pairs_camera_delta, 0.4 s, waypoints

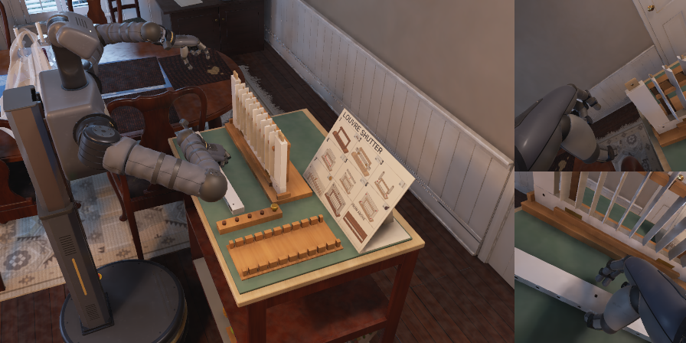R -165 -29 1864, -9 61 79, 92 -26 30, 52, tips 15 13 124, 24 81 125, 6 81 125, -10 40 66, -21 39 60. L -228 -430 1921, 32 63 70, -84 54 -10, 43, tips 15 -7 124, 15 -86 125, 6 -43 74, -10 -40 66, -22 -39 59. Base. Camera 1191, -1 -78 -63

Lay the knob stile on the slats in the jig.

R: position x=+0 y=+13 z=+11 rotation rx=+0.1 ry=+0.0 rz=+0.0 grip=-1 thumb thumb_x=+0 thumb_y=+0 thumb_z=+0 index index_x=+0 index_y=+0 index_z=+0 middle middle_x=+0 middle_y=+0 middle_z=+0 ring ring_x=+0 ring_y=+1 ring_z=+0 little little_x=+0 little_y=+1 little_z=-1 | L: position x=+0 y=+0 z=+0 grip=+1 thumb thumb_x=+0 thumb_y=+0 thumb_z=+0 index index_x=+0 index_y=+0 index_z=+0 middle middle_x=+0 middle_y=+0 middle_z=+0 ring ring_x=+0 ring_y=+0 ring_z=+0 little little_x=+0 little_y=+0 little_z=+0
